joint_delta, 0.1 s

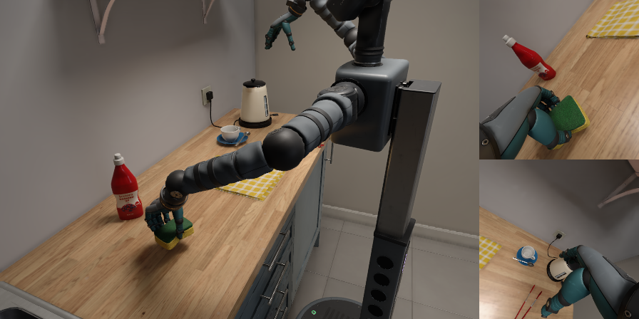R joints 116 54 -69 87 -97 101 -149, 475 -267 433, 0 0 -100, 100 0 0, 96, tips 15 -12 123, 21 106 124, 4 106 125, -13 107 122, -28 104 102. L joints 83 93 -108 81 122 -34 -44, 387 492 66, 0 0 -100, -98 21 0, 45, tips 16 -14 125, 21 -75 125, 4 -74 126, -12 -71 122, -28 -70 109. Torso joints 846. Camera -202 962 639, 53 -72 -45, -82 -58 -4

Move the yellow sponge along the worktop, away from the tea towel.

L489491486374651442322482t499485498i500507500m500504499r500503499l500501500
